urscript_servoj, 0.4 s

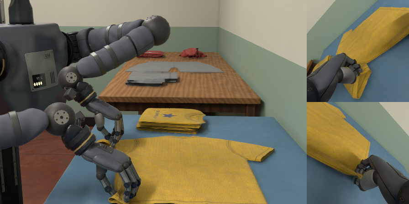R joints 42 61 -51 121 48 -58 32, 509 -209 14, 10 5 -99, 90 42 11, 12, tips 16 39 120, 21 64 124, 4 68 124, -12 67 122, -27 69 109. L joints 103 3 -112 134 68 -102 157, 337 29 39, 4 2 -100, -91 -42 -5, 0, tips 16 -55 118, 23 -56 125, 5 -52 124, -12 -50 122, -28 -52 109. Torso joints 551. Base. Camera 961 -949 438, -43 87 -23, 90 44 0
servoj([0.7280, 1.0609, -0.8950, 2.1189, 0.8292, -1.0165, 0.5564]) # right
rq_move(222) # right
set_thumb([0.016, 0.039, 0.120]) # right
set_index([0.021, 0.064, 0.124]) # right
set_middle([0.004, 0.068, 0.124]) # right
set_ring([-0.012, 0.067, 0.122]) # right
set_little([-0.027, 0.069, 0.109]) # right
servoj([1.8043, 0.0494, -1.9608, 2.3464, 1.1945, -1.7776, 2.7345]) # left
rq_move(255) # left
set_thumb([0.016, -0.055, 0.118]) # left
set_index([0.023, -0.056, 0.125]) # left
set_middle([0.005, -0.052, 0.124]) # left
set_ring([-0.012, -0.050, 0.122]) # left
set_little([-0.028, -0.052, 0.109]) # left
set_torso([0.551])
set_base([0.000, 0.000, 0.0000])

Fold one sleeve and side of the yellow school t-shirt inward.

servoj([0.6890, 1.0737, -0.8834, 2.1304, 0.7734, -0.9484, 0.5820]) # right
rq_move(253) # right
set_thumb([0.016, 0.045, 0.119]) # right
set_index([0.021, 0.057, 0.123]) # right
set_middle([0.004, 0.062, 0.123]) # right
set_ring([-0.012, 0.061, 0.122]) # right
set_little([-0.027, 0.063, 0.109]) # right
set_thumb([0.020, -0.077, 0.103]) # left
set_index([0.019, -0.034, 0.114]) # left
set_middle([0.004, -0.044, 0.120]) # left
set_ring([-0.012, -0.051, 0.122]) # left
set_little([-0.028, -0.053, 0.109]) # left
set_base([0.000, 0.000, -0.0001])
